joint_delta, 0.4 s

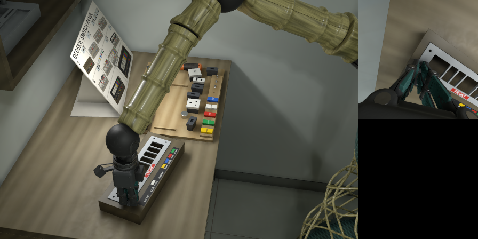R joints 119 17 29 80 -44 -53 -120, 881 -179 846, 0 0 -100, -49 -87 0, 8. Torso joints 584. Base. Camera 1052 649 1868, -28 -70 -65, -93 36 0

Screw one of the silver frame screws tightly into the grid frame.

R507480470495547516647492 B500500500
